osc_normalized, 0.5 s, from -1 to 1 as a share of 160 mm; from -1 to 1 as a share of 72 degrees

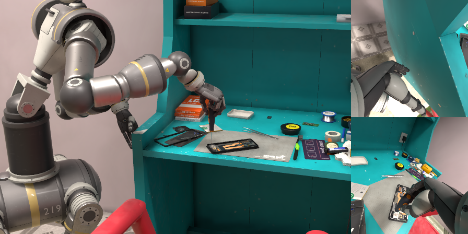R 517 -485 870, 11 20 -97, 89 -47 0, 14, tips 15 24 105, 21 52 106, 6 49 105, -8 37 47, -18 35 42. L 356 -233 728, -15 -90 -41, -48 -30 83, 81, tips 13 10 103, 18 -89 104, 3 -89 105, -11 -90 102, -24 -88 86. Camera -230 -1834 1407, 39 86 -34, 90 -43 -3

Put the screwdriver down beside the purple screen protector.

[0.026, 0.008, 0.004, 0.005, -0.001, 0.571, 1.00, 0.000, 0.000, 0.000, 0.000, 0.000, 0.000, -0.006, -0.017, -0.013, 0.000, 0.000, 0.000, 0.000, 0.000, 0.000, -0.001, 0.000, 0.000, 0.000, 0.000, 0.000, -1.00, 0.000, 0.000, 0.000, 0.000, 0.000, 0.000, 0.000, 0.000, 0.000, 0.000, 0.000, 0.000, 0.000, 0.000, 0.000]
